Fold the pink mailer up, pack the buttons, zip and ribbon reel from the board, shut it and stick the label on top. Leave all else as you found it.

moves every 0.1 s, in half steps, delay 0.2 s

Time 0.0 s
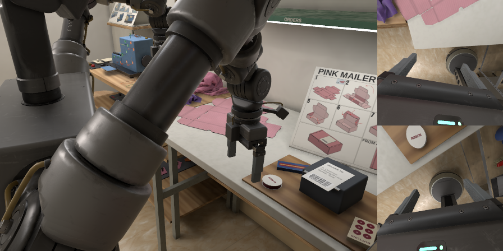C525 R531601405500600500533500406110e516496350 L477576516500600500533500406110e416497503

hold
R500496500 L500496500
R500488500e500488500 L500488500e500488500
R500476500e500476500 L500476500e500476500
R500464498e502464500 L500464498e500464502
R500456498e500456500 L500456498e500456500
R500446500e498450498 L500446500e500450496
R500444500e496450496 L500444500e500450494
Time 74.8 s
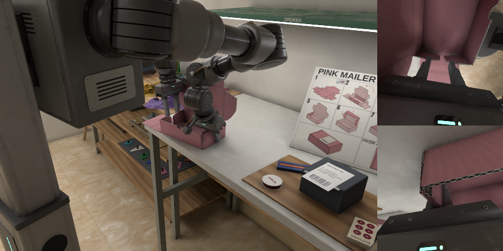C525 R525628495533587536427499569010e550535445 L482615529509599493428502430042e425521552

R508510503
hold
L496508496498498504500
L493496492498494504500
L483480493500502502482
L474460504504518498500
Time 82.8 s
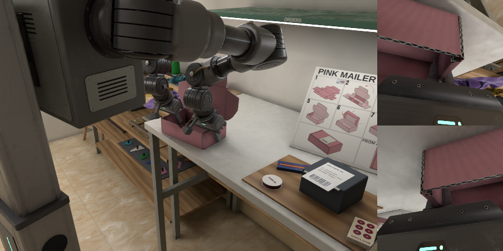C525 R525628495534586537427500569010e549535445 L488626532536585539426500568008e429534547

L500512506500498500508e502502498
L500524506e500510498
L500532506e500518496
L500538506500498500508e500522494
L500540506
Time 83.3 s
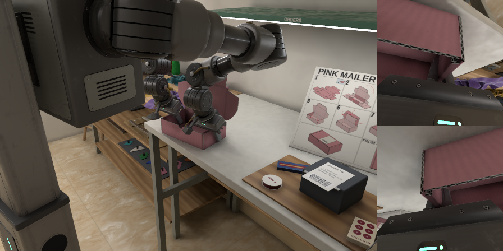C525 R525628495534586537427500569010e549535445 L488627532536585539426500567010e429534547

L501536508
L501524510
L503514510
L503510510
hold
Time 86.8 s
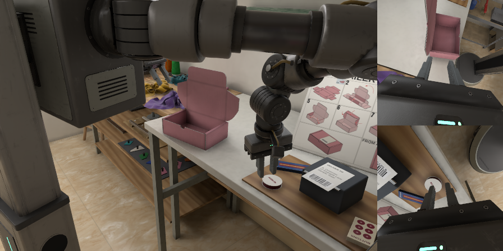C525 R551615418510598515403513478026e573518361 L477586546555566448432500427038e379527562

hold
hold
hold
hold
hold
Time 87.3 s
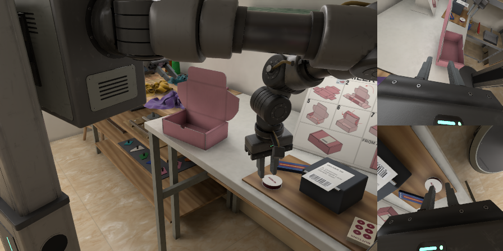C525 R551615418510598515403513478026e573518361 L482585551561556444433498426038e383530561

hold
R500502498 L500500500
hold
R498500498
hold
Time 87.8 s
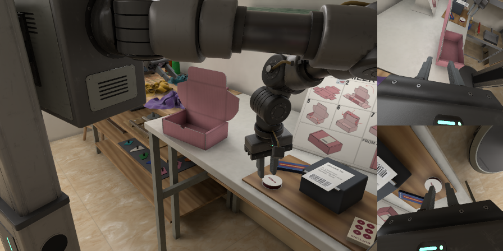C525 R551616418510598515403513478026e573518361 L482585551561556444433498426038e383530561

hold
hold
R500498500e500500502 L500498500e500496502
Re500504500 Le498500502
Re500510498 Le496508502
Re500514496 L500500500e496516502
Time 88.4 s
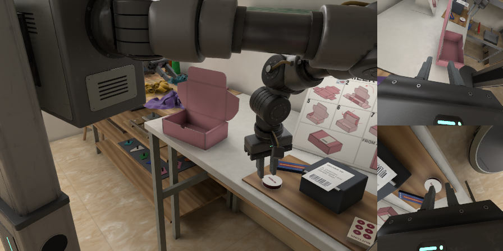C525 R551615418510598515403513478026e573518361 L482585551561556444433498426038e383530561

R500500500e500514498 Le496514502
L500500500
hold
hold
hold
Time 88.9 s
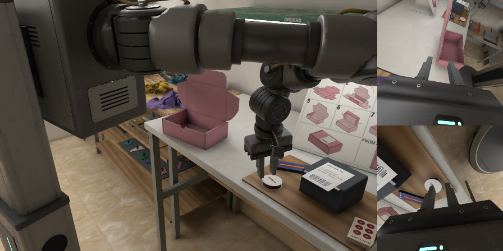C525 R551615418510598515403513478026e573521360 L482585551561556444433498426038e382532562

hold
R521506454492486499505
R544512409486474499510
R558514382482468499500
R562514378482466499520
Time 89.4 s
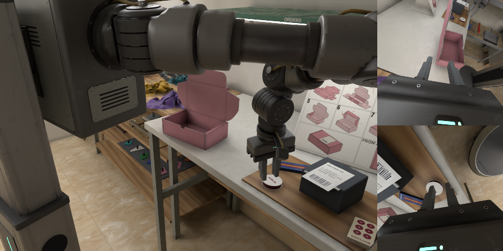C525 R555616410509599511406512469027e570521352 L482585552561556444433498426038e382533562

R564512383482466499500
R571510387482466499524
R577506397482466499500
R586504408482468499528
R600498435484472499500
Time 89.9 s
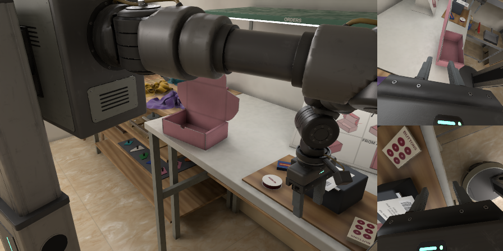C525 R570619384508600500417507445068e560522332 L482585551561556444433498426038e382533562

R610494465488476499508
R600492497492482499500
R579494517494490498500
R547494519
R521496511498498498500
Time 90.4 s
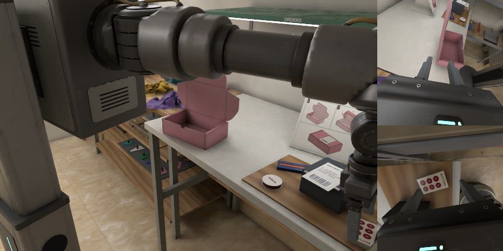C525 R594618373509599491430500429093e560522332 L482585551561556444433498426038e382533562

hold
hold
hold
hold
hold
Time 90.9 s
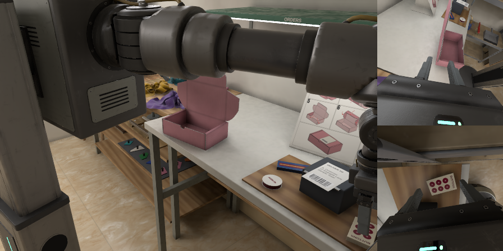C525 R598618375510599490431500428093e563522336 L482585551561556444433498426038e382533562

R500500500
hold
R498498500
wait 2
R500500500
hold
R498514498500496500500
R492540497500488500500
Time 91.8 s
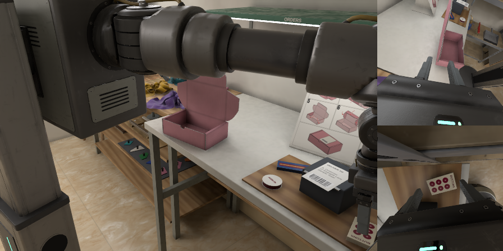C525 R598618375510599490431500428093e563522336 L482585551561556444433498426038e382533562

R490554497500486500500
R494548498500490500500e509506511
R498530500e507500512
R502512502
hold
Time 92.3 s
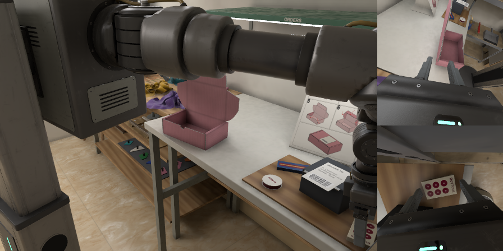C525 R597626375511599491436500423093e564523338 L482585551561556444433498426038e382533562

hold
R498500500500500500496
hold
hold
R500498500
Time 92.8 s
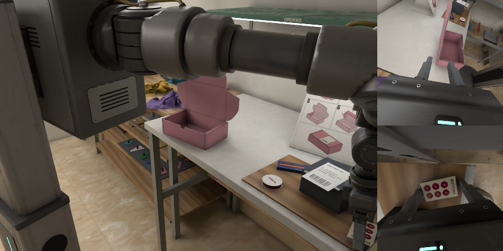C525 R597628375511599491436500423093e564523339 L482585551561556444433498426038e382533562

R500498500500500500496
hold
R500500500500500500496
hold
R500500500500500500496
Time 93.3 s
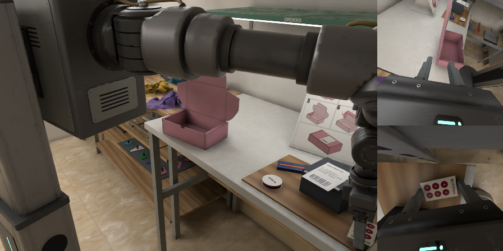C525 R597628375511599491436500423081e564523339 L482585551561556444433498426038e382533562

hold
R500500498500500500496
hold
R500500500500500500496
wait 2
R500486500
R492472497
R448462477496506500500
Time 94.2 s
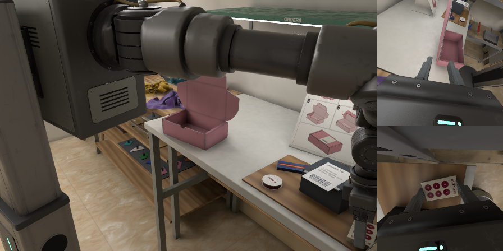C525 R597628375511599491436500423078e564523339 L482585551561556444433498426038e382533562

R401460465490512501500
R375464484488524499500
R373474525488534499500
R384484568490542499500
R396490597492548499500e569492634
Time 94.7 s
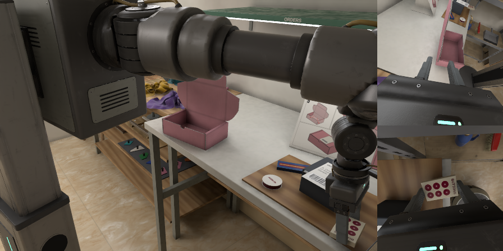C525 R578619371510598484428497431078e561522333 L482585551561556444433499426038e382533562

R414490618496558496500e571482666
R426486625498568496500e558472676 Le500502500
R437482629502576494500e537474666 Le500502500
R443480632502580494500e521472657
R447480636504582494500e508466646
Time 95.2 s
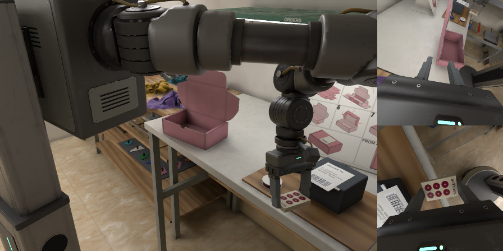C525 R556616397504597477404497472078e574518369 L482585551561556444433498426038e382533562

R451480634504582494500e497470631
R450480628504582494500
R452480620504582496500
R454480615506582496500
R456480613506582496500
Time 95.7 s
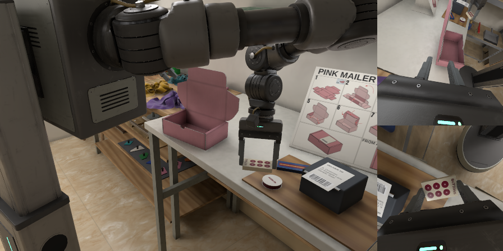C525 R543611429494598480408503540078e574513400 L482585551561556444433498426038e382533562

R455480611506582496500
R455480611506582498500
R456480613506582498500e475500568
R454482613506580498500e473498570
R448490618504580496500e465502583
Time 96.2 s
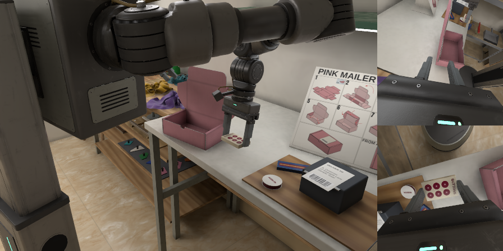C525 R533607454487599490449502586078e570513414 L482585551561556444433498426038e382533562

R440500620504580498500
R430512623502578498500
R422518624502578500500
R420522622502574500500
R420528620502572500500
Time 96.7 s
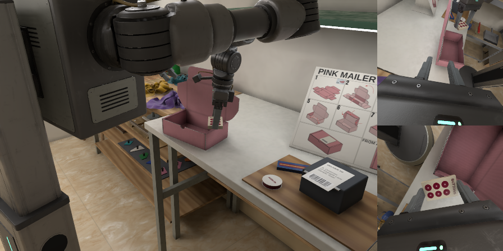C525 R517606486487599502522501598078e557517440 L482585551561556444433498426038e382533562

R419542612500558500500e404542597
R420556598500540500500e403544581
R440576568502520498500e420556558
R464586536e446568530
R487576511
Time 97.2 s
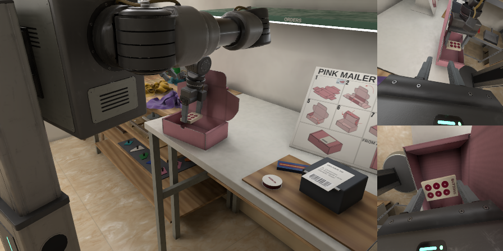C525 R497616514489599508565501576078e535529461 L482585551561556444433498426038e382533562

R498552502
R504524500
hold
hold
hold
